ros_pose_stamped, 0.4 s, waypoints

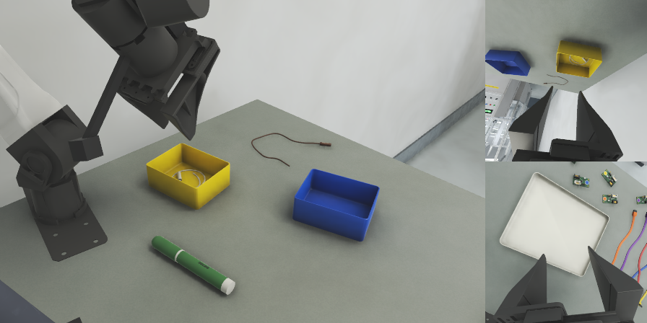R 333 -301 108, 44 9 -89, 69 -67 27, 75. L 207 221 127, 58 18 -79, -30 95 -1, 45. Camera 3 -224 394, 48 68 -55, 83 -56 2
right_pose: {position: {x: 0.3325, y: -0.3006, z: 0.1081}, orientation: {x: 0.887, y: 0.401, z: 0.225, w: 0.048}}
right_gripper: {position: 0.0750}
left_pose: {position: {x: 0.2074, y: 0.2210, z: 0.1268}, orientation: {x: -0.148, y: 0.935, z: 0.044, w: 0.318}}
left_gripper: {position: 0.0455}

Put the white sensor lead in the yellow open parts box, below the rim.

right_pose: {position: {x: 0.3325, y: -0.3005, z: 0.1081}, orientation: {x: 0.887, y: 0.401, z: 0.225, w: 0.048}}
left_pose: {position: {x: 0.2051, y: 0.2204, z: 0.1293}, orientation: {x: -0.147, y: 0.936, z: 0.045, w: 0.318}}
